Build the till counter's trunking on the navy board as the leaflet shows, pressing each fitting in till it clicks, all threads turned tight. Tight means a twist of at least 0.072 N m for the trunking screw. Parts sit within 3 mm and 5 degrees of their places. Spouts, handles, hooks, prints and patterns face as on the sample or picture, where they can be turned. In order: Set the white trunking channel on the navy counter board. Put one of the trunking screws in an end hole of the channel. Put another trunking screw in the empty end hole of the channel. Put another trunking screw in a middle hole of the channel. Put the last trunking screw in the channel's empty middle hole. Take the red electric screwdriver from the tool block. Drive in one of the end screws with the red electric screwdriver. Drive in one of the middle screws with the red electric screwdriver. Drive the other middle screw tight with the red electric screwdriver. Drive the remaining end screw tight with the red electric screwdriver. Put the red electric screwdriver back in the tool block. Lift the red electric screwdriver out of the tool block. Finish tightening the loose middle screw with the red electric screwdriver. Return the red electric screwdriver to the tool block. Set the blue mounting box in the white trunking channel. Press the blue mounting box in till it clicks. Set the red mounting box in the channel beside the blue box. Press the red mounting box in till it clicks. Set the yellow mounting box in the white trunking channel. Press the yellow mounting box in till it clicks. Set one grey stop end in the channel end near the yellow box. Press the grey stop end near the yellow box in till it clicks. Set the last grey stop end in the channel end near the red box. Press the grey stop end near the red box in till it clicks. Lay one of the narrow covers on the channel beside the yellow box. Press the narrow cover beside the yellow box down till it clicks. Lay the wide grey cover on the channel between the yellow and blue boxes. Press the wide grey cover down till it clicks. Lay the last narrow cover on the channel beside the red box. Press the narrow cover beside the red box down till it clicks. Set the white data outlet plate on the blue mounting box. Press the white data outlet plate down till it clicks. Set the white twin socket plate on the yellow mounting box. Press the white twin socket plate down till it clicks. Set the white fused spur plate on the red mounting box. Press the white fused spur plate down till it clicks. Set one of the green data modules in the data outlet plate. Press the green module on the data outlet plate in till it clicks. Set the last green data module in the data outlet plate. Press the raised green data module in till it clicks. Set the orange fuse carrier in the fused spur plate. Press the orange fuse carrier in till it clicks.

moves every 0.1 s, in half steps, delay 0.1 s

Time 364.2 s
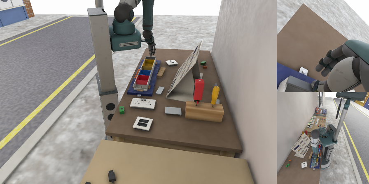C533 R523651636501600500546499589019t515532624i523566626m506566625e511511605

R502534496t501489502
hold
Rt501489503
hold
Rt501488503
Rt501487502
R500532496
R500522496
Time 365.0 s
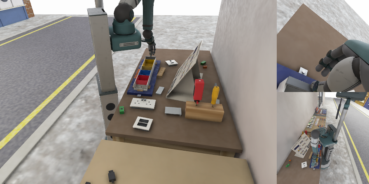C533 R523651636501600500546499589021t515530624i523566626m506566625e511511605

R501508494t502487502
R501490494
R500476496t502488502
R501470497t500501500
R499476498t499508499
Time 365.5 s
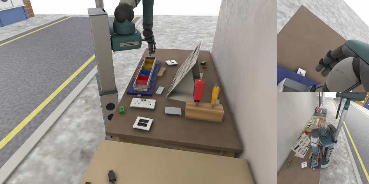C533 R523648635502600500546499589033t517518626i523566626m506566625e511508604

R500488500t499510499
R500496500t499507499
hold
hold
R500480500
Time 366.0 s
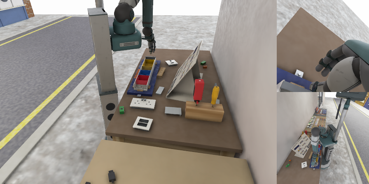C533 R523645635502600501546498589023t515528625i523566626m506566625e510505602

R500458500
R500448500
R499452498
R500470500
R500490500
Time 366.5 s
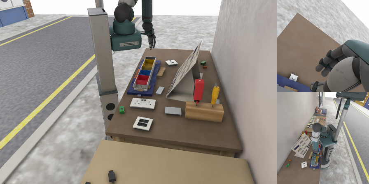C533 R523634635502600501546498589023t515528625i523566626m506566625e507496597

hold
hold
Rt500499500i501502500m500499499
Rt500491501i500512502m500492494
Rt499476502i497526502m499479476
Rt500466499i494532499m500479460
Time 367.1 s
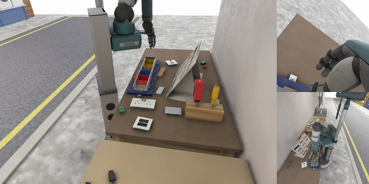C533 R523634635502600501546498589034t515518626i523579628m506555616e506495596

Rt500469497i494527496m500489460
Ri494515496m501497478
Rm501499492
Rm501501496
hold
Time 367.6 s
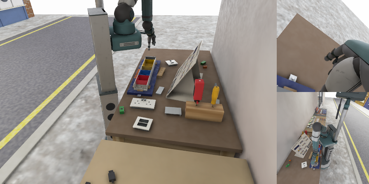C533 R523634635502600501546498589071t515488623i515606624m506542578e506495596

hold
hold
Rt500502501i500497501
Rt500517502i500483502
hold
Rt500513500i500487500
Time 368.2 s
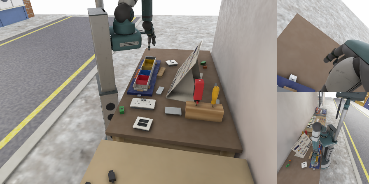C533 R523634635502600501546498589057t515497625i515595626m507544575e506495596

Rt500508500i500490500
Rt500511500i500489500
Rt500513500i500488500
Ri500488500
Rt500509500i500489500
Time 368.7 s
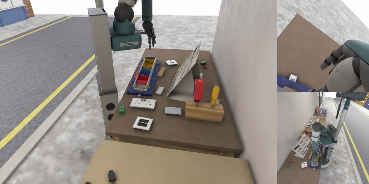C533 R523634635502600501546498589030t515515625i515576626m507544575e506495596

Rt500509500i500494500
Rt500500499i500497499m500500499
Rt501505499i501492499m500500497
Rt500502500i500498500m499500500
Rt500506499i500496499m500500499
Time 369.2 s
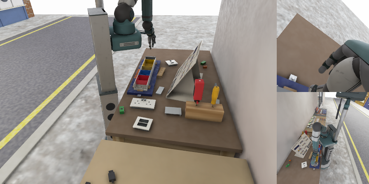C533 R523634635502600501546498589016t515523624i516565625m507544573e506495596

Rt500502500i500503500m500500501
hold
hold
B500500499
B500500492
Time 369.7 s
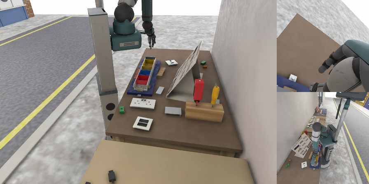C533 R523634635502600501546498589015t515526624i516567625m506544574e506495596

B501500479
R502498499 B501500464
B502500451
R503500498 B502500441
B502500433
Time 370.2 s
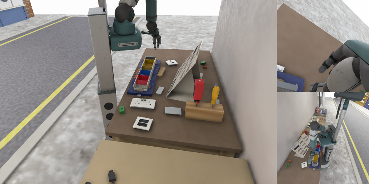C533 R536634627502600501556498583015t515526624i516567625m506544574e512495591

B502500427
B503500425
B503500425
B503500429
B502500436
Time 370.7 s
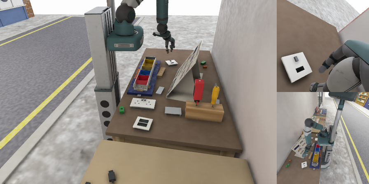C533 R561634601502600500578498563015t515526624i516567625m506544574e529495572

B502500444
B501500455
R500500500 B501500468
B501500482
hold
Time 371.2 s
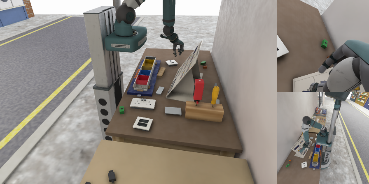C533 R571634586502600500586498550015t515526624i516567625m506544574e534495562

R499500502
hold
hold
hold
R500476500
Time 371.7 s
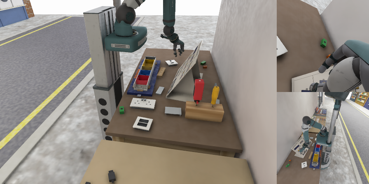C533 R571634586502600500586498550015t515526624i516567625m506544574e535495562

R500450500
R498428499
R498416499
R500410500
R501410498
